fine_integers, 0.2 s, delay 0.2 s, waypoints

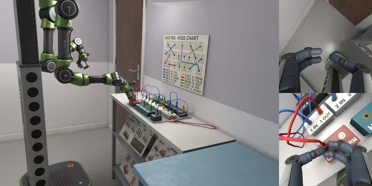R 555 -228 897, 55 -17 -82, -63 -73 -27, 0, tips 0 -8 127, 12 13 132, -12 0 128. L 358 341 1058, 11 33 -94, 48 -84 -24, 16, tips 0 17 130, 12 -16 131, -12 -16 130. Base. Camera -282 -1559 1334, 54 81 -24, 84 -54 3
55452,-22801,89723,-27218,11267,-9326,0,0,-771,12731,1151,1261,13201,-1152,38,12776,35834,34099,105767,-27446,-6867,-2663,1607,0,1712,12977,1151,-1601,13067,-1152,-1608,13049,0,0,0

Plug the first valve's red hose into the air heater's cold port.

55342,-22687,89257,-27191,11232,-9340,40,0,929,11532,1152,-987,11450,-1151,-979,11961,35847,34120,105761,-27516,-6873,-2661,1614,0,1760,12995,1151,-1551,13108,-1152,-1534,13088,11,67,0
